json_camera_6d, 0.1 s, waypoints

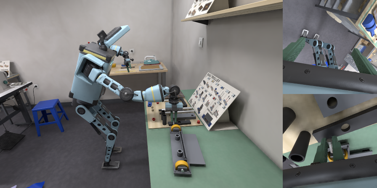R 219 178 989, 3 98 19, 99 -1 -14, 12. L -148 -306 1818, 26 95 -18, 26 -25 -93, 110. Base. Camera 1403, -7 -91 -40
{"right": {"position": [0.219, 0.178, 0.989], "rotation": [0.132, -0.192, 0.973, 0.991, -0.008, -0.136], "gripper": 0.012}, "left": {"position": [-0.148, -0.306, 1.818], "rotation": [0.928, -0.200, 0.315, 0.264, -0.246, -0.933], "gripper": 0.110}, "base": [0.000, 0.000, 0.000]}

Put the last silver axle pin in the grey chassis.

{"right": {"position": [0.224, 0.185, 0.987], "rotation": [0.127, -0.185, 0.975, 0.991, -0.008, -0.131], "gripper": 0.000}, "left": {"position": [-0.148, -0.306, 1.818], "rotation": [0.932, -0.200, 0.302, 0.251, -0.245, -0.936], "gripper": 0.110}, "base": [0.000, 0.000, 0.001]}
